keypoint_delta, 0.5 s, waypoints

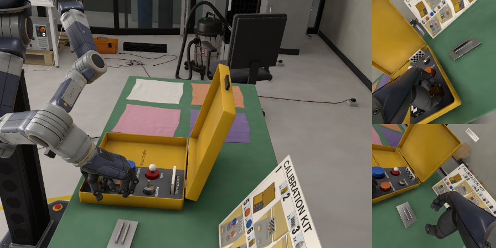R -140 569 649, 0 100 0, 93 0 38, 42, tips 15 18 124, 24 75 125, 6 75 125, -10 40 66, -22 39 60. L -231 724 865, 1 100 1, -100 1 5, 16, tips 15 -31 124, 24 -62 125, 6 -62 125, -10 -43 56, -22 -42 51. Base. Camera 771, 3 50 87, 100 -6 0

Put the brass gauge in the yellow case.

R500500500505500502496500498t500500500i500500500m500500500r499500500l500500500 L500500500488500501513499500t500505500i501493500m500495500r500501503l501502503 B500500500
